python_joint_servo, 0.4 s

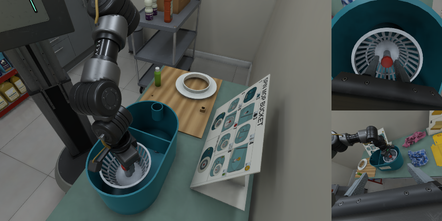R joints 73 65 -43 144 -62 0 -44, 442 -199 460, 47 69 -55, 66 -69 -30, 110. L joints 89 -2 -123 52 -62 19 -114, 627 88 140, 0 0 -100, -99 -12 0, 42. Torso joints 916. Base. Camera 931 16 705, -54 41 -74, 60 80 0
right.servo_j([1.282, 1.140, -0.743, 2.509, -1.087, 0.001, -0.762])
right.gripper.move(0.110)
left.servo_j([1.550, -0.040, -2.154, 0.911, -1.081, 0.327, -1.986])
left.gripper.move(0.042)
torso.move(0.916)
base.move(0.000, 0.000, 0.000)

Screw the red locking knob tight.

left.servo_j([1.469, -0.022, -1.917, 0.811, -1.249, 0.160, -1.202])
